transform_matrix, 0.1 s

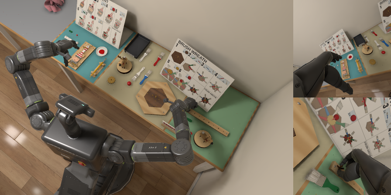R 494 -501 36, -8 -33 -94, 97 -23 0, 4, tips 15 33 124, 15 61 125, 7 43 74, -10 40 66, -21 39 59. L 417 200 371, 0 0 -100, -100 0 0, 96, tips 15 12 123, 21 -106 124, 4 -106 125, -13 -107 122, -28 -104 102. Base. Camera -53 -426 1419, 35 14 -93, 37 -93 0
right matrix: 0.214 0.974 -0.076 0.494 0.916 -0.227 -0.332 -0.501 -0.341 0.002 -0.940 0.036; gripper: 0.004; thumb: 0.015 0.033 0.124; index: 0.015 0.061 0.125; middle: 0.007 0.043 0.074; ring: -0.010 0.040 0.066; little: -0.021 0.039 0.059
left matrix: -0.001 -1.000 0.001 0.417 -1.000 0.001 0.002 0.200 -0.002 -0.001 -1.000 0.371; gripper: 0.096; thumb: 0.015 0.012 0.123; index: 0.021 -0.106 0.124; middle: 0.004 -0.106 0.125; ring: -0.013 -0.107 0.122; little: -0.028 -0.104 0.102
base: 0.000 0.000 0.000

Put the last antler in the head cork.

right matrix: 0.216 0.973 -0.076 0.494 0.915 -0.229 -0.332 -0.501 -0.340 0.002 -0.940 0.036; gripper: 0.000; thumb: 0.015 0.038 0.124; index: 0.016 0.057 0.125; ring: -0.010 0.041 0.065; little: -0.021 0.040 0.059
left matrix: -0.001 -1.000 0.003 0.417 -1.000 0.001 0.002 0.200 -0.002 -0.003 -1.000 0.371
